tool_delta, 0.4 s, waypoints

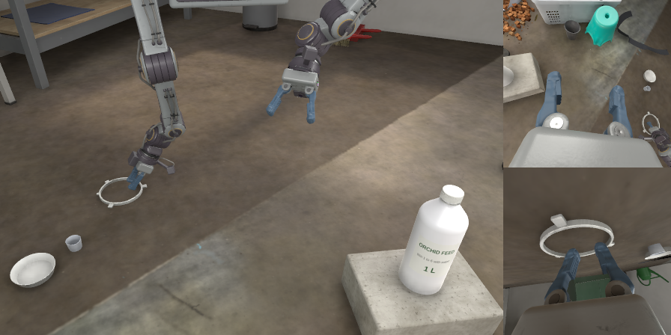R -368 766 997, -54 82 -20, 35 0 -94, 23. L 86 387 744, -29 62 -73, -93 0 37, 72. Base. Camera 810, 1 58 82, 100 -1 0

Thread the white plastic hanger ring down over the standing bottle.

R538479477501502501500 L500500500500500500500 B500500500
